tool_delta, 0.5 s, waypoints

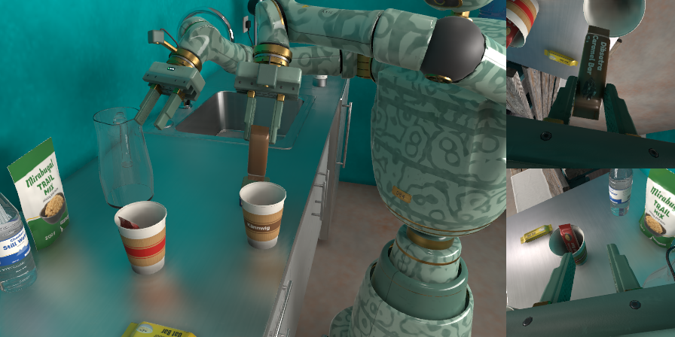R -196 288 748, -41 60 -69, -86 -1 50, 40. L 12 285 668, -15 84 -53, 98 8 -16, 33. Camera 526, 0 46 89, 100 0 0

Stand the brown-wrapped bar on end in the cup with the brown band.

R500500500 L515502500495497510494
